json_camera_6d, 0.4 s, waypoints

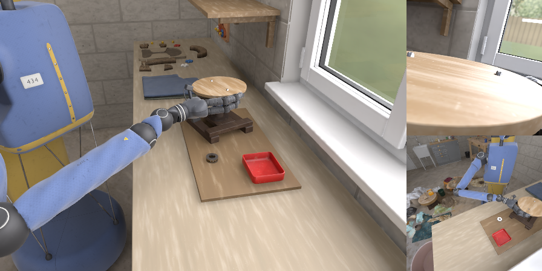R 81 -143 1125, 82 -35 44, 54 28 -79, 110, tips 0 -69 176, 15 76 178, -15 52 178. Base. Camera 1362, -1 -86 -51
{"arm": {"position": [0.081, -0.143, 1.125], "rotation": [-0.152, -0.894, -0.422, 0.544, 0.281, -0.790], "gripper": 0.110, "thumb": [0.000, -0.069, 0.176], "index": [0.015, 0.076, 0.178], "middle": [-0.015, 0.052, 0.178]}, "base": [0.000, 0.000, 0.000]}

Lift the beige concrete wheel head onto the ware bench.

{"arm": {"position": [0.065, -0.158, 1.093], "rotation": [-0.144, -0.891, -0.431, 0.547, 0.291, -0.785], "gripper": 0.095, "thumb": [0.000, -0.061, 0.177], "index": [0.015, 0.065, 0.180], "middle": [-0.015, 0.051, 0.178]}, "base": [0.000, 0.001, 0.000]}
